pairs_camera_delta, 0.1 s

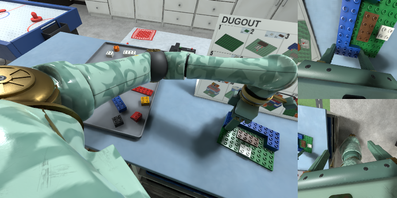R 360 244 -6, 0 63 78, 2 78 -63, 110. L 289 72 480, 0 63 78, -55 65 -52, 62. Base. Head 50 51. Camera 445, 0 -63 -78

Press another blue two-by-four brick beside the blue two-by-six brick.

R: position x=+2 y=-1 z=+1 rotation rx=-0.1 ry=-0.1 rz=+0.0 | L: position x=+0 y=+6 z=+7 rotation rx=-0.1 ry=-0.1 rz=+0.0 grip=-10 | base forward=+0 left=+0 turn_left=+0.0
